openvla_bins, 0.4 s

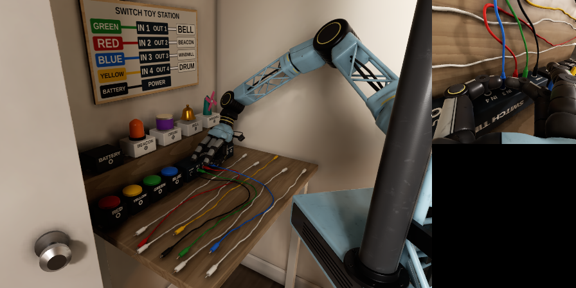R -15 85 1163, -31 94 -12, -49 -27 -83, 3, tips 0 -16 160, 30 94 176, 0 11 161, -30 95 177. Base. Camera 528, 0 -94 -35

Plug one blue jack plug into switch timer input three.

131 129 127 128 128 128 0 128 128 129 128 128 128 128 128 127 128 128 128 128 128 128
